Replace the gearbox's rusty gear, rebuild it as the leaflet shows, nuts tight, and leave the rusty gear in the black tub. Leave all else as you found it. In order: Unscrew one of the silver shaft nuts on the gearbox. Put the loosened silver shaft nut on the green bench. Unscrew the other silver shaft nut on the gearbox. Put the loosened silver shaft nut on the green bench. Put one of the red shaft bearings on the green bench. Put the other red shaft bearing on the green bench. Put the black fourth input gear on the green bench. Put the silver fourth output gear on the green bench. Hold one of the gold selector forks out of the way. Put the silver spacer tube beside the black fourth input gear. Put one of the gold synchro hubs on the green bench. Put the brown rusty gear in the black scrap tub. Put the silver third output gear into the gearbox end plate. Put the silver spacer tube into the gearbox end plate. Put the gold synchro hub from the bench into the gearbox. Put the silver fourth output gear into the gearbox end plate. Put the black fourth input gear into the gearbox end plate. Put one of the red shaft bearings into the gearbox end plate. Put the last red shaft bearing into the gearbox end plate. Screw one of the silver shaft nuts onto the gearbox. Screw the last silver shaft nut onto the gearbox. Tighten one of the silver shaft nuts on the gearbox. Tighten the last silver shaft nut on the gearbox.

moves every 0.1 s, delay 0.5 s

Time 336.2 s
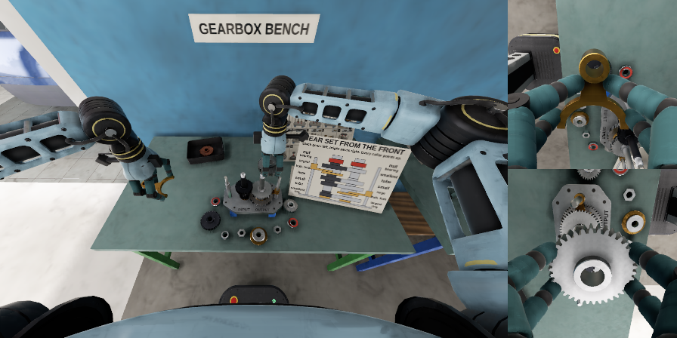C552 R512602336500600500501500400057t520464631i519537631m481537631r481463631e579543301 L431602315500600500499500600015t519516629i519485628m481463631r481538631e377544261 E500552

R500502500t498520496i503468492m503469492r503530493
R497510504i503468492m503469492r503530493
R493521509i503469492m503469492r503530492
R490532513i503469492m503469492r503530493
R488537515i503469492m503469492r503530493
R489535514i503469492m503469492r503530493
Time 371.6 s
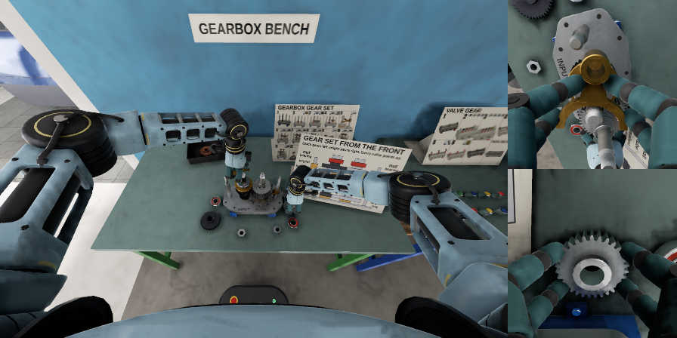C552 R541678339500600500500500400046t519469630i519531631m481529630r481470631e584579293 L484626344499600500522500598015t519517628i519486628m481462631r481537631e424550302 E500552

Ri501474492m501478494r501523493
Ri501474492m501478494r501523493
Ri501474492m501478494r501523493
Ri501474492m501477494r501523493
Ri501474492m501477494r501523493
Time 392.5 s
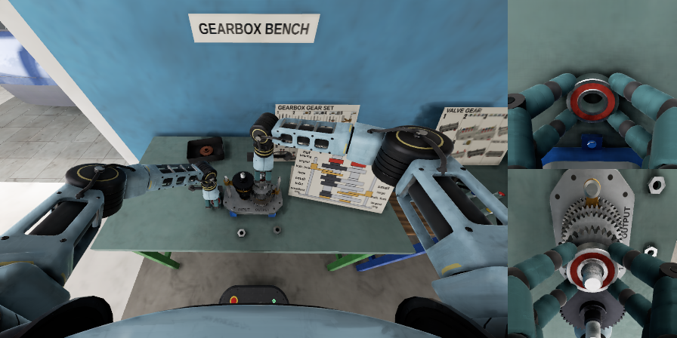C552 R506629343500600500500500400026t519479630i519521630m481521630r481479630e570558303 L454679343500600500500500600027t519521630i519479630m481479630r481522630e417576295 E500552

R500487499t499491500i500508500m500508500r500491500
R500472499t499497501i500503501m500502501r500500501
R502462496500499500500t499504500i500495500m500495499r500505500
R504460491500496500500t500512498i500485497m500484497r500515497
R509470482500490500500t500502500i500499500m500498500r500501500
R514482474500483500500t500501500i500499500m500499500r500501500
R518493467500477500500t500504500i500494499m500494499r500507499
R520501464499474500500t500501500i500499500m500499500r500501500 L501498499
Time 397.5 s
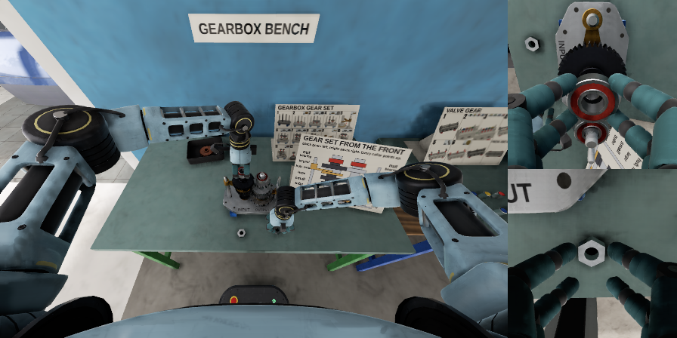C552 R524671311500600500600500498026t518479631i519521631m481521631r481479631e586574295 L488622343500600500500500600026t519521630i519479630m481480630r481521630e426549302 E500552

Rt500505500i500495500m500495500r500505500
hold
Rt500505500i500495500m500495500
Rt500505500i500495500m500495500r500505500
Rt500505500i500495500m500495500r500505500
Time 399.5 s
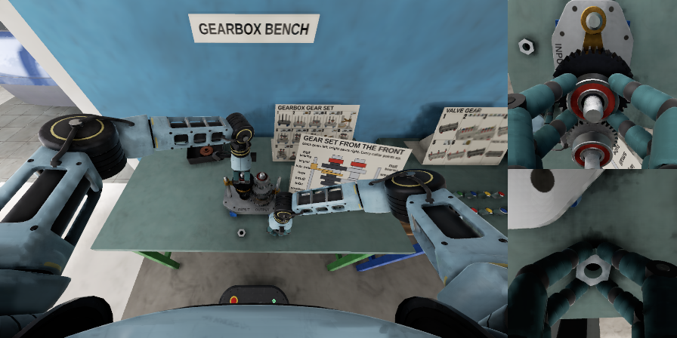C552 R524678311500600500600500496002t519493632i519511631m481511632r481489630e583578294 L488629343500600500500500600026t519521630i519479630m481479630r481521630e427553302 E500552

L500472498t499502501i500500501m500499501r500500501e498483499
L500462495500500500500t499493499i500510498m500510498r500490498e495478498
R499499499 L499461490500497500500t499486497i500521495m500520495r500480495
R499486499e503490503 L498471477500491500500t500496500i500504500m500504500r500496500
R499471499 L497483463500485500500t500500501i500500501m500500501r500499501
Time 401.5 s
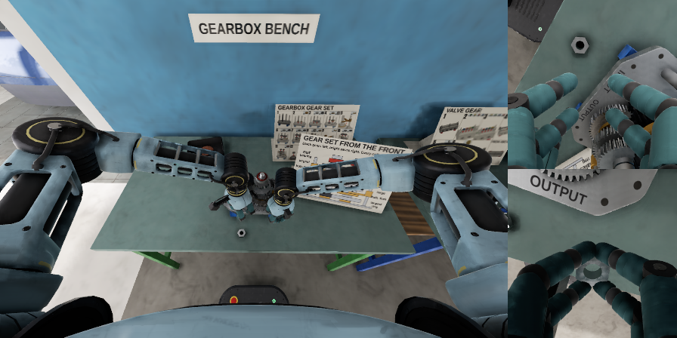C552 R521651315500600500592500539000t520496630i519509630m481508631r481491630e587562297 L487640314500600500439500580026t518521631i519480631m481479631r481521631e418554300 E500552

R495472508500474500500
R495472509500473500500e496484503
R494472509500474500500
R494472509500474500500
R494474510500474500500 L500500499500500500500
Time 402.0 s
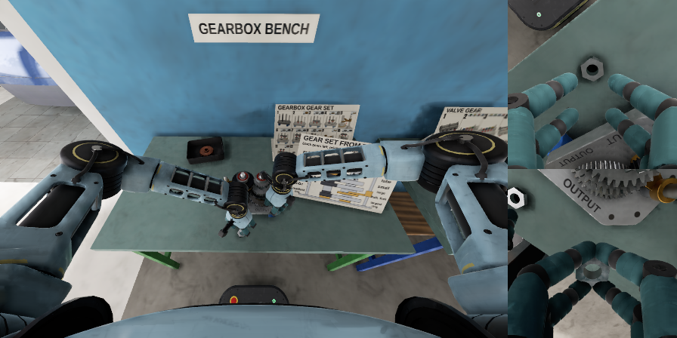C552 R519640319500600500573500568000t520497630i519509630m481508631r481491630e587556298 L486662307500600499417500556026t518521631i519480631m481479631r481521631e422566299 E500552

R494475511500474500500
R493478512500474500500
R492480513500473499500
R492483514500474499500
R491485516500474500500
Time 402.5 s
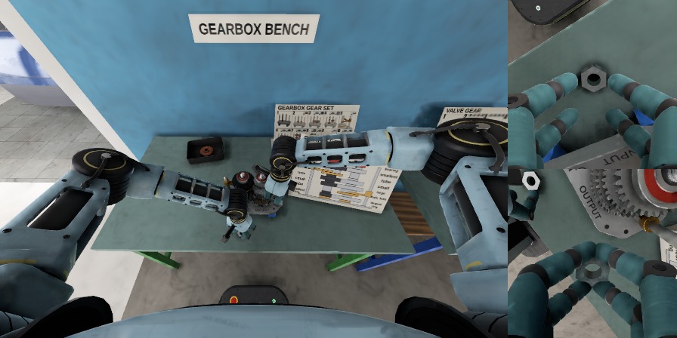C552 R517630323500600500545500589000t520497630i519509630m481508630r481491630e586551299 L486667307500600500413500550026t518521631i519480631m481479631r481521631e423570299 E500552

R491488517500474500500
R490490518500474500500
R489492519501474500500
R488495520501474500500
R488497522501474500500
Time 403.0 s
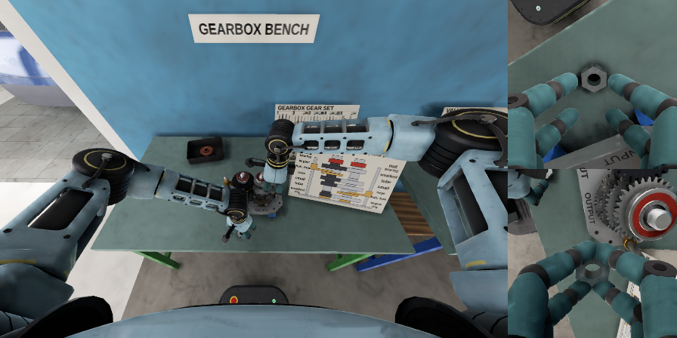C552 R514622328500600500512500599000t520497630i519509630m481507630r481491630e583548300 L486667307500600500413500550026t518521631i519480631m481479631r481521631e423570299 E500552

R488499522500474500500
R488501521500476500500
R491501516500482500500
hold
R498500503
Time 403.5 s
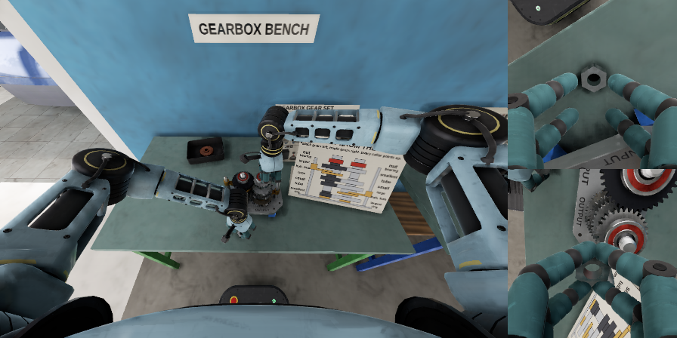C552 R511619335500600500481500598000t520497630i519509630m481507630r481491630e577547302 L486667307500600500413500550026t518521631i519480631m481479631r481521631e423570299 E500552

hold
hold
R500499499501500501500
hold
hold
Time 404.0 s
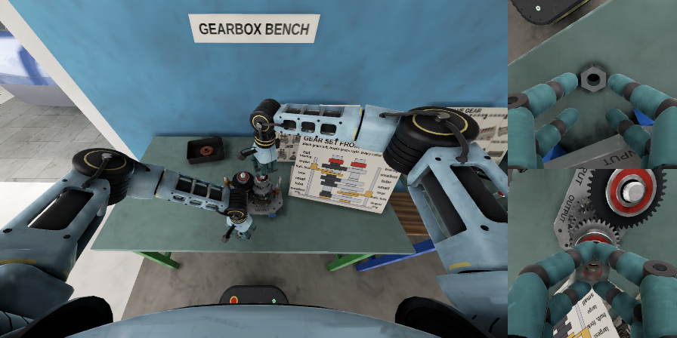C552 R507619343501600499451501587000t520497630i519509630m481507630r481491630e570549303 L486667307500600500413500550026t518521631i519480631m481479631r481521631e423570299 E500552

R501504499 L500508499500498500500
R502508498 L499517499500497500500
R503511498 L499524499
R502511499 L499526499500498500500
R501510499 L499525500
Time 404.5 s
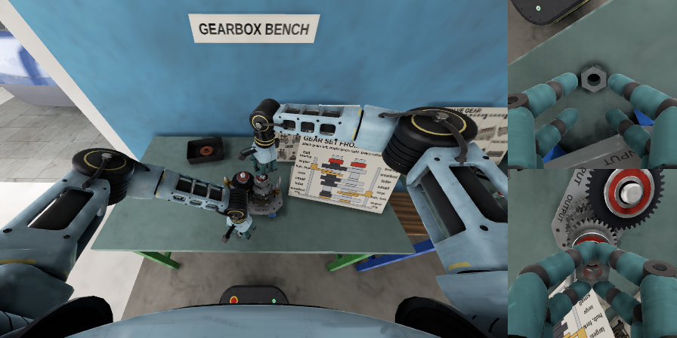C552 R506619343500600500450500586000t520497630i519509630m481507630r481491630e570549303 L486667307500600500413500550026t518521631i519480631m481479631r481521631e423570299 E500552

R501509499 L500522499
R501508499 L500516500
hold
hold
Lt500496500i500506500m500505500r500494500
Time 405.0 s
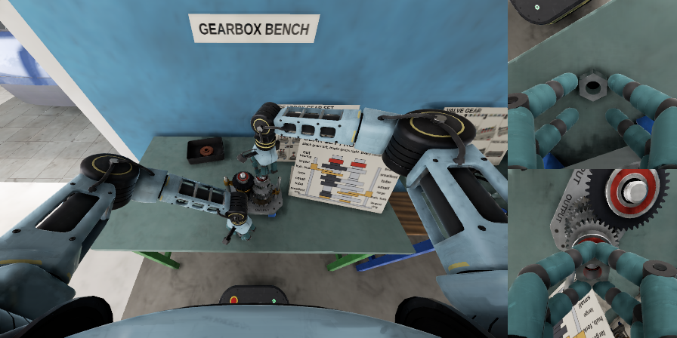C552 R507621343499600500450500586000t520497630i519509630m481507630r481491630e571551303 L486673307500600500412500548026t518521631i519480631m481479631r481521631e424573298 E500552

hold
Lt500496500m500505500
Lt500496500i500506500m500505500r500494500
Lt500496500i500506500m500505500r500494500
Lt500496500m500505500
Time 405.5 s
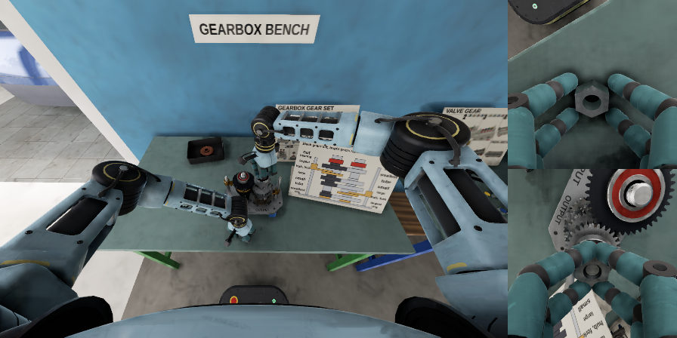C552 R507624343500600500450500586000t520497630i519509630m481507630r481492630e571552304 L486679307500600500412500547026t518521631i519480631m481479631r481521631e426577297 E500552

Lt500496500i500506500m500505500r500494500
Lt500496501i500506500m500505500r500494500
Lt501500500i500506499m500500499r500494499
Lt500501500i500507499m500500499r500493499
Lt500495497i500510495m500509496r500490495
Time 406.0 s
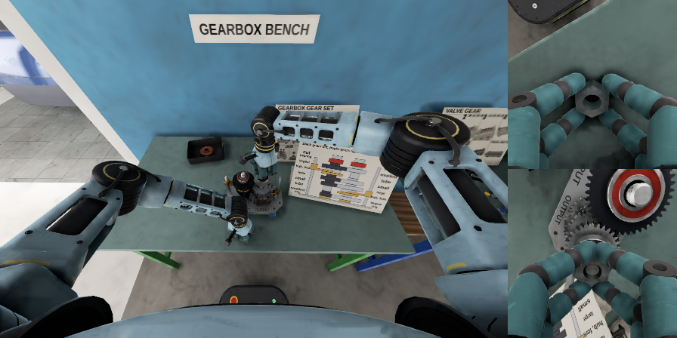C552 R507624343500600500450499586000t520497630i519509630m481507630r481492630e571552304 L486679307500600500412500547012t518515631i519487631m481486631r481514631e426577297 E500552

Lt500489495i500517491m500518492r500483491
Lt500485493i500522487m500523489r500477487
L501500499m500519490
Lt499488495i500520489m500517492
Lt499490496m500517491r500480489
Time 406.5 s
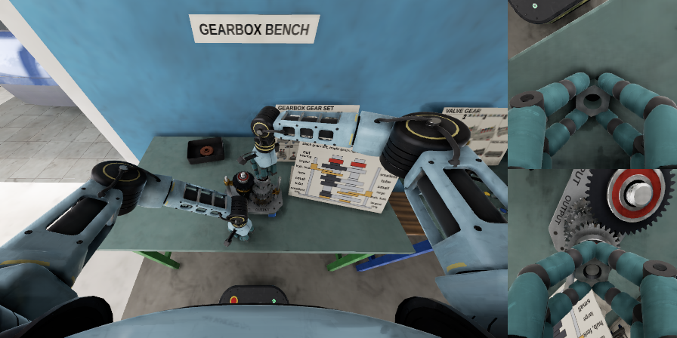C552 R507624344500600500450499586000t520497630i519509630m481507630r481492630e571552304 L486679307500600500412500547007t519513631i519490632m481488631r481511632e426577298 E500552

Lt499492497i500517491
hold
L502500500
hold
hold
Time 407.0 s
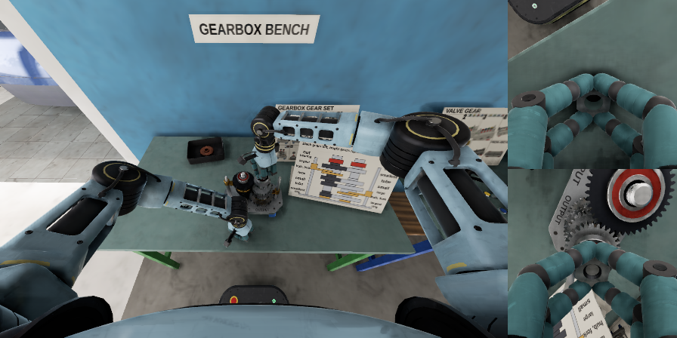C552 R507624343500600500450500586000t520497630i519509630m481507630r481492630e571552304 L486679307500600500412500547000t519507629i519495630m481493630r481508631e426577297 E500552

hold
R501502500500508500500
R500502499500517500500t498512494i500480489m500480489r500520490
R500502499500529500500
R500502499500540500500
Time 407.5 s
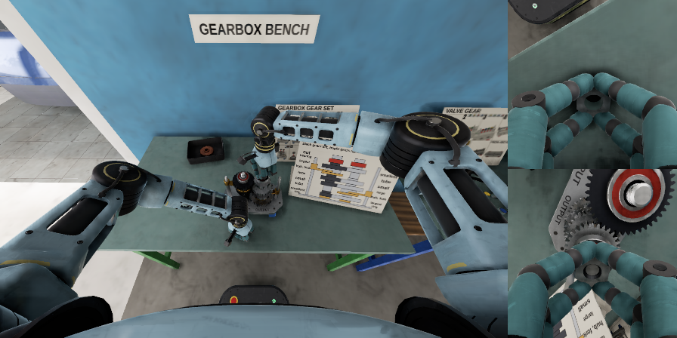C552 R507624343500600500450500586000t520497630i519509630m481507630r481492630e571552304 L486679307500600500412500547000t520508629i519494630m481493630r481508631e427577297 E500552

R500502499500553500500e497498501
R500502499500563500500
R500502499500571500500
R500502499500575500500 Li501517491m501518490r501480489
R500502499500576500500
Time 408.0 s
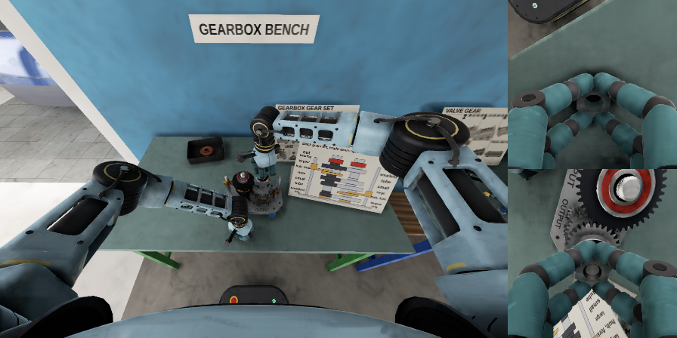C552 R506624343500600500466500594000t521497630i519508630m481507630r481492630e570552304 L486679307500600500412500547000t520508629i519494630m481493630r481508631e426577297 E500552

R500502499500577501500e498498500
R500502500500577501500
R500502500500577501500
R499502500500577500500
R499502500500577500500
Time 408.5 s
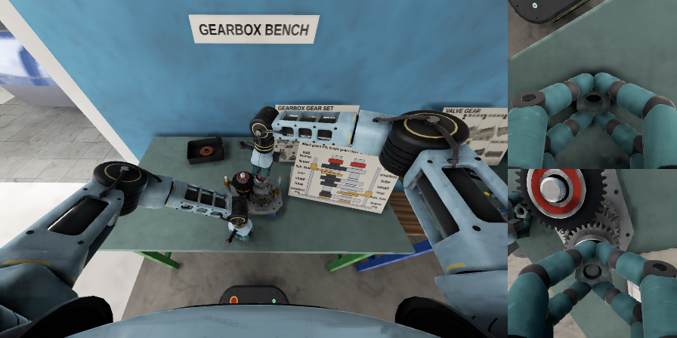C552 R506624343500600500548500588000t521497630i519508630m481507630r481492630e569551304 L486679307500600500412500547000t520508629i519494630m481493630r481508631e426578297 E500552

R499502500500577500500
R500502500500577500500e498497500
R500502500500577500500
R500502500500577500500 Lt498491496i501517491m501518490r501480489
R500502500500577500500 Li501517492m501518490r501480489
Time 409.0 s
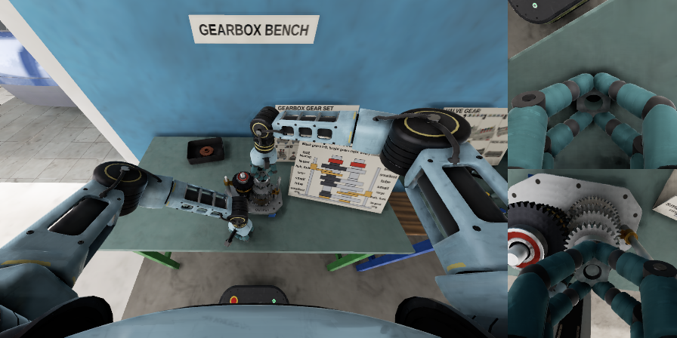C552 R506624344500600500600500506000t521497630i519508630m481507630r481492630e569550304 L486679307500600500412500547000t520508629i519494630m481493630r481508631e426578297 E500552

R500502500500577500500 Li501517492m501518490r501480489
R500502500500576499500 Li501517491m501519490r501480489
R500502500500576499500e496496500 Li501517491m501519490r501480489
R500502500500577500500 Li501517491m501519490r501480489
R500502500500577500500 Li501517491m501519490r501480489
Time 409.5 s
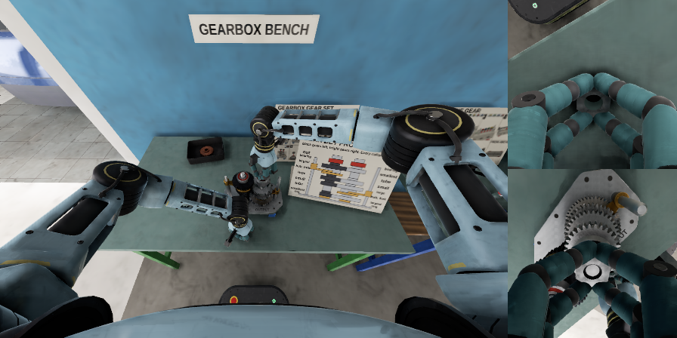C552 R506624344500600500566500425000t521497630i519508630m481507630r481492630e569549304 L486679307500600500412500547000t520508629i519494630m481493630r481508631e426577298 E500552

R500502500500577500500 Li501517491m501519490r501480489
R500502500500577500500 Li502517491m501519490r501480489
R500502500500577500500e495493500 Li502517491m501519490r502480489
R501502500500573500500t499511494r500519490 Li502517491m502519490r502480489
R500501500500556500500t499504496i500487493m500488493r500512493 Li502517491m502519490r502480489
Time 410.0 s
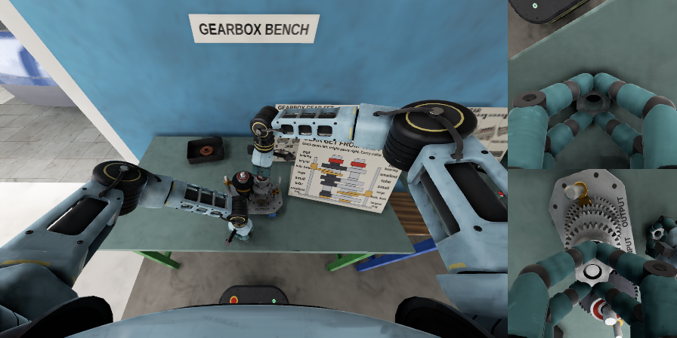C551 R506624344500600500463500407000t521498629i519509630m481507630r481492630e568547304 L486679307500600500412500547000t519508629i519494630m481493630r481508631e426577298 E500552

R500500500500532500500t499492500i500501499m500502499r500498499 Li502517491m502519490r502480489
R500499500500495500500t498483502i500511501m500513501r500488501 Li502517491m502519489r502480489
R500499500500463500500t498482502i500514501m500515501r500487501 Li502516491m502519489r502480489
R501499499500440500500t498484502i500514502m500516502r500487502 Li502516491m502519489r502480489
R500499498500429500500t498489501i500508501m500508501r500494501 Li502516491m502519489r502480489
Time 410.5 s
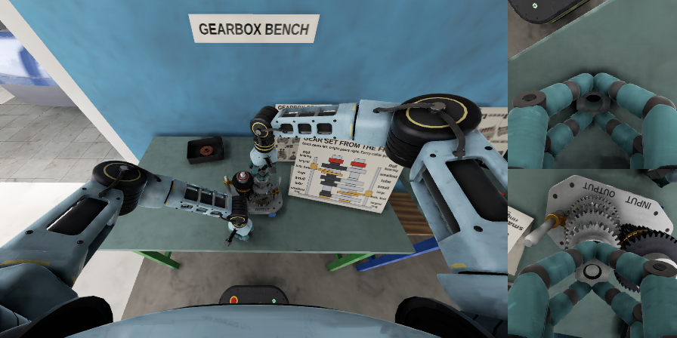C551 R506624344500600500404500471000t521497629i519508630m481507630r481492630e567544304 L486679307500600500412500547000t519508629i519494630m481493630r481508631e426577298 E500552

R500499498500425500500t499498500i500502500m500502500r500498500 Li502516492m502519490r502480489
R500499498500424500500t500502500i500499500r500501500 Li502516492m502519490r502480489
R500500499500424500500t501504500 Li502516492m502519490r502480489
R500500499500424500500m500499500 Li502516491m502519489r502480489
R500500499500424500500 Li502516491m502519489r502480489
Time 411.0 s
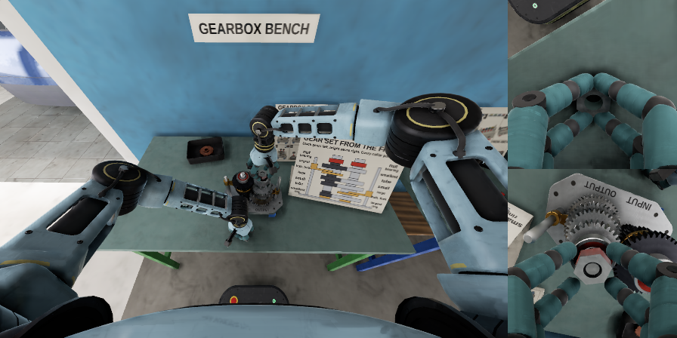C552 R506624343500600500409500459028t519477631i519521631m481521631r481479631e567544303 L486679307500600500412500547000t519508629i519494630m481493630r481508631e426577297 E500552

R500500498500424500500 Li502516491m502519489r502479489
R500500498500424500500 Li502516492m502519490r502479489
R500499499501423500500 Li502516492m502519489r502479489
R500499499501423500500e500502500 Li502516492m502519489r502479489
R500499499500423500500 Li502516492m502519489r502479489
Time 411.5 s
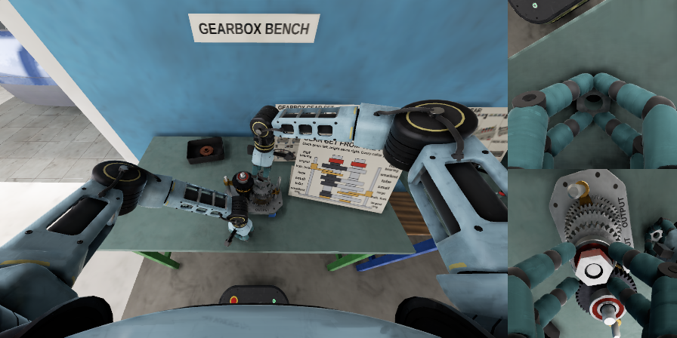C552 R506624343500600500485500401027t519478631i519522631m481522631r481479631e568547303 L486679307500600500412500547000t519508629i519494630m481493630r481508631e426577297 E500552

R500500498500424500500 Li502516492m502519489r502479489
R500500499500424500500 Li502516492m502519489r502479489
R501500499500424500500 Li502516492m502519489r502479489
R501499499500424500500 Li502516492m502519489r502479489
R501499499500424500500 Li502516492m502519489r502479489
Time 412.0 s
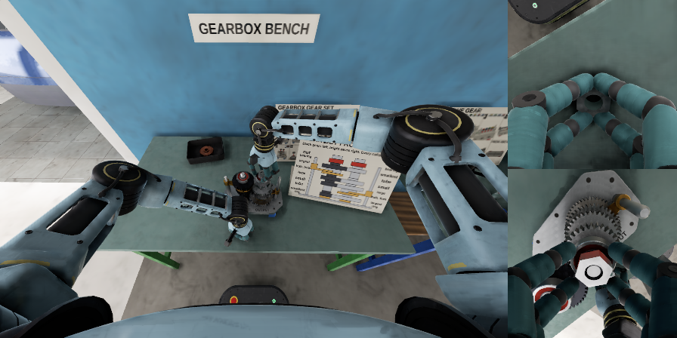C552 R506624343500600500576500435027t519479632i519521631m481521631r481479631e569549304 L486679307500600500412500547000t519508629i519494630m481493630r481508631e426577297 E500552

R500499498500423501500 Lt498491496i502516492m502519489r502479489
R500499499500423501500 Li502516492m502519489r502479489
R500500499500423500500 Li503516492m502519489r502479489
R500500499500424500500e498502501 Li503516492m502519489r502479489
R500500499500424500500t500506500i500494500m500495500r500505500 Li503516492m502519489r503479489
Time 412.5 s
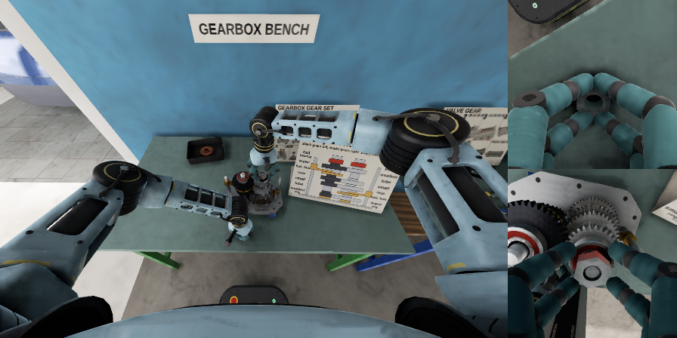C552 R506624343500600500595500530027t519479632i519521631m481521631r481479631e569550304 L486679307500600500412500547000t519508629i519494630m481493630r481508631e426577297 E500552

R500499498500424500500 Li503516492m502519489r503479489
R500499498500427500500t500506500m500495500r500505500 Li503516492m503519489r503479489
R500499499500446500500t500506500i500494500m500495500r500505500 Li503516492m503519489r503479489
R500500499500468500500t500506500i500494500m500495500r500500499 Li503516492m503519489r503479489
Rt500506500m500495500r500499500 Li503516492m503519489r503479489
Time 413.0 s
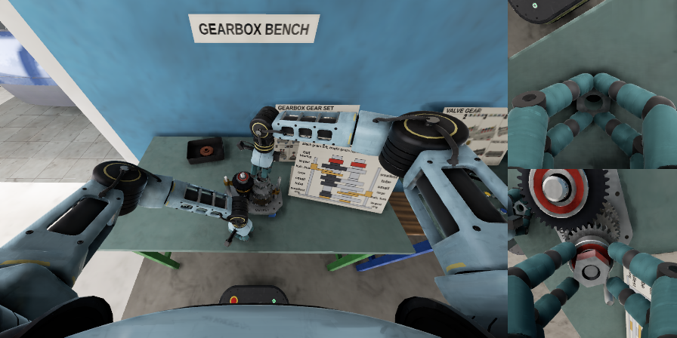C552 R506624343500600500525500597027t519479632i519521631m481521631r481479631e570551303 L486679307500600500412500547000t519508629i519494630m481493630r481508631e426577297 E500552

Rt500506500i500494500m500495500 Li503516492m503519489r503479489
Rt500507499i500494500m500495500 Li503516492m503519489r503479489
Ri500497500m500495500 Li503516492m503519489r503479489
R501499499500504500500i500500499m500494499 Li503516492m503519489r503479489
R501499499500522500500t499504499m500493499 Li503516492m503520489r503479489
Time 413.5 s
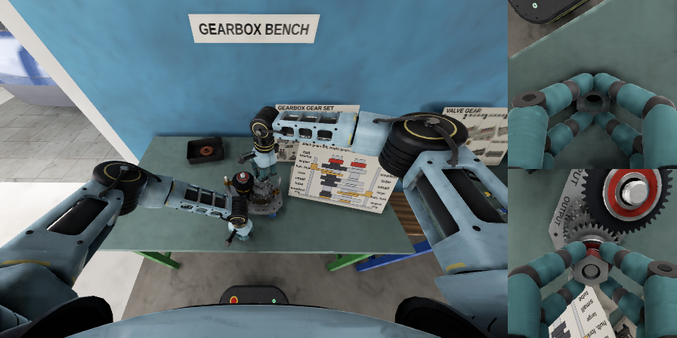C552 R506624343500600500452500588009t519488632i519513631m481514631r481485631e570552303 L486679307500600500412500547000t519508629i519494630m481493630r481508631e426577297 E500552

R501499499500544500500t499506497i500492497m500493497r500505498 Li503516492m503520489r503479489
R501500499500562500500t499511495i500484493m500485493r500514495e498497501 Li503516492m503520489r503479489
R501500499500571500500t499516491i500476488m500478487r500521490 Li503516492m503520489r503479489
R501499499500575500500t499516492i500477488m500477487r500520491 Li503516492m503520489r503479489
R501499498500576500500t499515492 Li503516492m503520489r503479489
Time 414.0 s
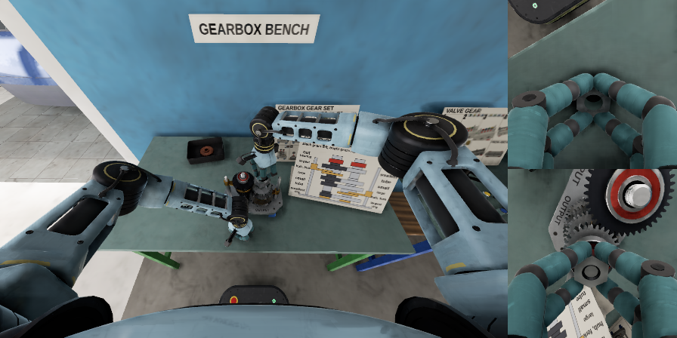C552 R506624343500600500451500587002t519492632i519510632m481511632r481483631e570552304 L486679307500600500412500547000t519508629i519494630m481493630r481508631e426577297 E500552

R500499498500576500500 Li503516492m503520488r503479488
R500499498500576500500 Li503516492m503520488r503479488
R500499498501576500500 Li503516492m503520488r503479488
R499499498501576500500e498496500 Li503516492m503520489r503479489
R499498498500576500500 Li503515492m503520489r503479489
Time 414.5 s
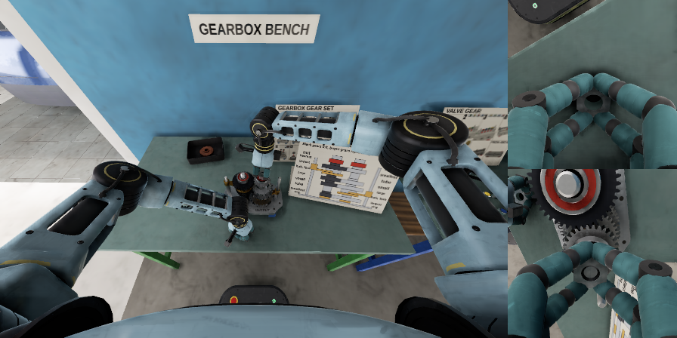C552 R506624343500600500530500595000t520495630i519506630m481508631r481488629e570551303 L486679307500600500412500547000t519508629i519494630m481493630r481508631e426577297 E500552

R499498498500576500500 Li503515492m503520488r503479488
R499499499500576500500 Li503515492m503520488r503479488
R499499499500576500500 Li503515492m503520488r503479488
R498499499500576500500 Li503515492m503520488r503479488
R498499500500576500500e496495500 Li503515492m503520488r503479488
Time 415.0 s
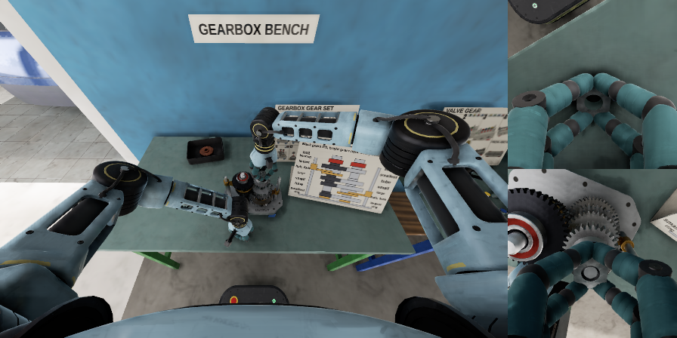C552 R506625343500600500597500526000t520496630i519505630m481508631r481489629e569551303 L486679307500600500412500547000t519508629i519494630m481493630r481508631e426577297 E500552

R498499500500577500500 Li504515492m503520488r503479488
R499498500500577500500 Li504515492m503520488r503479488
R499498500500577500500 Li504515492m503520488r503479488
R499499501500576500500 Li504515492m503520488r503479488
R499499501500576500500 Li504515492m503520488r504479488
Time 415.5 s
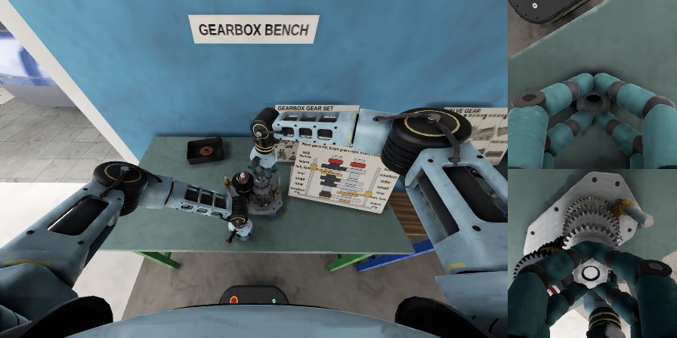C552 R507625343500600500574500432000t520496630i519506630m481508631r481489629e569550304 L486680307500600500412500547000t519508629i519494630m481493630r481508631e426578297 E500552

R499499501500576500500 Li504515492m503520488r504479488
R499499501500576499500 Li504515492m503520488r504479488
R500499501500576499500 Li504515492m504520488r504479488
R500498501500576500500e494493501 Li504515492m504520488r504479488
R500498501501573500500i500480488m500479488 Li504515492m504520488r504479488
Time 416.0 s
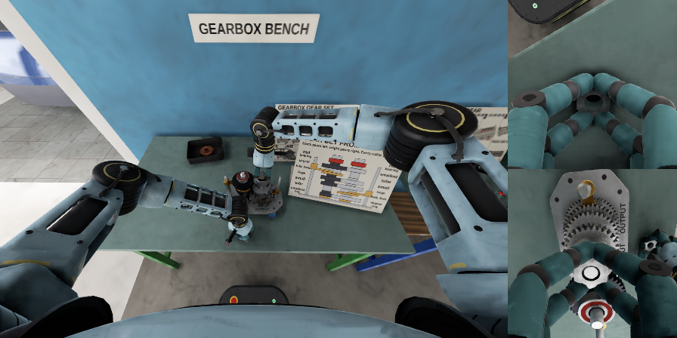C552 R507624343500600500492500400000t520496630i519506630m481508631r481489629e569547304 L486679307500600500412500547000t519508629i519494630m481493630r481508631e426577297 E500552

R501498501501556500500t499506496i500487493m500487493r500511495 Li504515492m504520488r504479488
R501498501500531500500t499493499i500503498m500501498r500499499 Li504515492m504520488r504479488
R501498501500494500500t499484501i500514500m500512500r500491501 Li504515492m504520488r504479488
R501498501500462500500t499483501i500516501m500513500r500490502 Li504515492m504520488r504479488
R501499500500440500500t499485501i500516501m500514501r500489502 Li504515492m504520488r504479488
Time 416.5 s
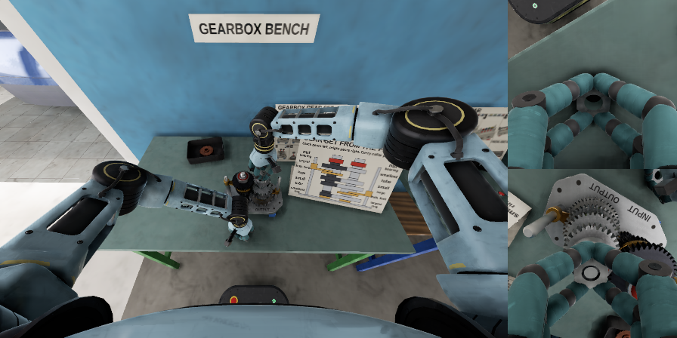C552 R506624343500600500407500463000t520496630i519506630m481508631r481489629e568546304 L486679307500600500412500547000t519508629i519494630m481493630r481508631e426577297 E500552

R501500499500429500500t499493501i500509501m500507501r500495502 Li504515492m504520488r504479488
R500500498500425500500t499499500i500502500m500502500r500498500 Li504515492m504520488r504479488
R500500498500424500500t499502500r500501500 Li504515492m504520488r504479488
R500500498500424500500i500498500 Li504515492m504520488r504479488
R500499499500424500500t500502500m500499500 Li504515492m504520488r504479488
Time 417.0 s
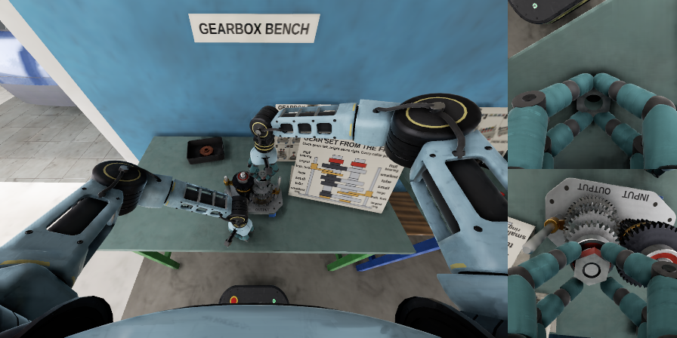C552 R506624343500600500403500476021t520481631i519518631m481518631r481482630e567544304 L486679307500600500412500547000t519508629i519494630m481493630r481508631e426577297 E500552

R500499499501424500500 Li504515492m504520488r504479488
R500499499500424500500 Li504515492m504520488r504479488
R500499498500423500500 Li504515492m504520488r504479488
R500499499500423500500e499501500 Li504515492m504520488r504479488
R500500499500423500500 Li504515492m504520488r504479488
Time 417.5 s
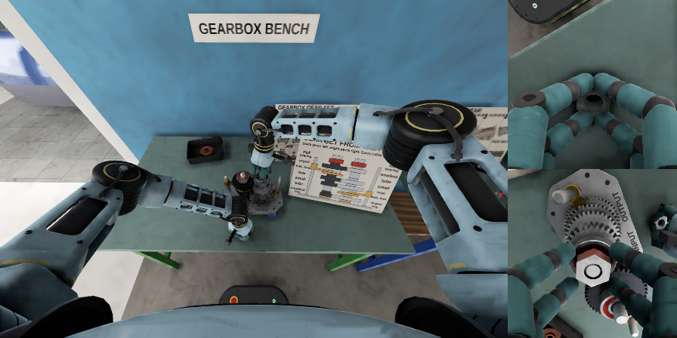C552 R506624343500600499457500410028t518478631i519522631m481522631r481479631e568547304 L486679307500600500412500547000t519508629i519494630m481493630r481508631e426577297 E500552

R500500499500424501500 Li504515493m504520488r504479488
R500500498500424501500 Li504515493m504520488r504479488
R501500498500424501500 Li505515493m504520488r504479488
R501499498500424500500 Li505515492m504520488r504479488
R501499499501424500500 Li505515492m504520488r504479488
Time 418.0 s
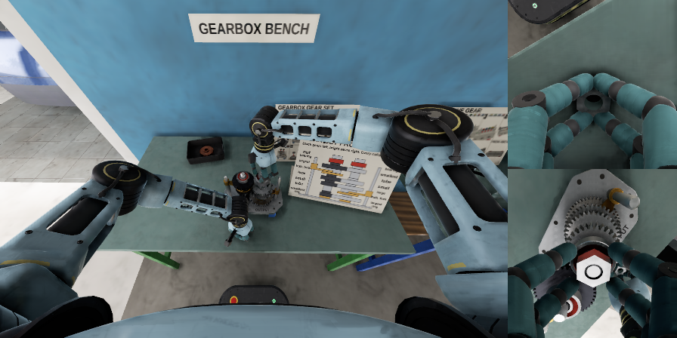C552 R506624343500600500553499415026t518479631i519521631m481521631r481479631e569549304 L486679307500600500412500547000t519508629i519494630m481493630r481508631e426577297 E500552

R500499499501424500500 Li505515492m504520488r504479488
R500499499500423500500 Li505515493m504520488r504479488
R500499499500423500500 Li505515493m504520488r504479488
R500500499500423500500 Li505515493m504520488r505479488
R500500499500424500500 Li505515492m504520488r505479488
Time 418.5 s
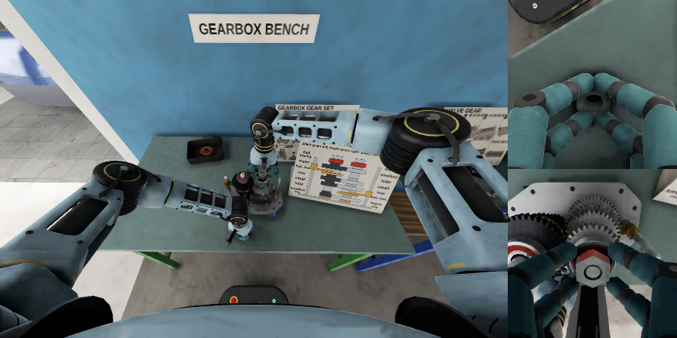C552 R506624343500600500599500510026t518479631i519521631m481521631r481479631e569550304 L486679307500600500412500547000t519508629i519494630m481493630r481508631e426577297 E500552

R501500499500424500500t500505500i500495500m500495500r500505500 Li505515492m504520488r505479488
R501499499500424500500 Li505515492m504520488r505479488
R500499499500427500500t500505500i500495500r500505500e498500501 Li505515493m504520488r505479488
R500499499500446500500t500505500i500495500m500495500r500505500 Li505515493m505520488r505479488
R500499499500468500500t500505500i500495500m500495500r500505500 Li505515493m505520488r505479488
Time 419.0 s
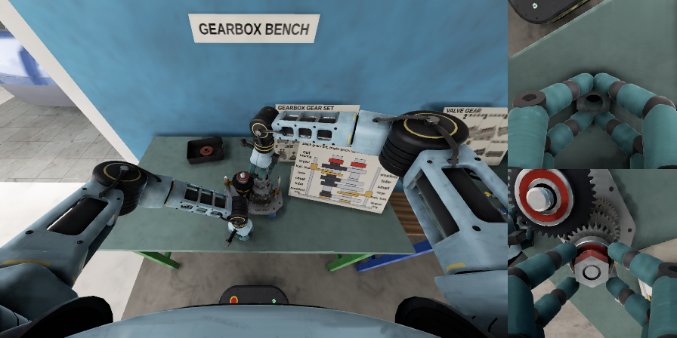C552 R506624343500600500544500590026t518479631i519521631m481521631r481479631e569551303 L486679307500600500412500547000t519508629i519494631m481493630r481508631e426577297 E500552

Rt500505500i500495500r500505500 Li505515493m505520488r505479488
Rt500499500i500495500m500495500r500505500 Li505515493m505520488r505479488
Rt500499500i500495500m500495500r500501500 Li505515492m505520487r505479488
R500500499i500499500m500495500 Li505515492m505520488r505479488
Rm500495500 Li505515492m505520488r505479488
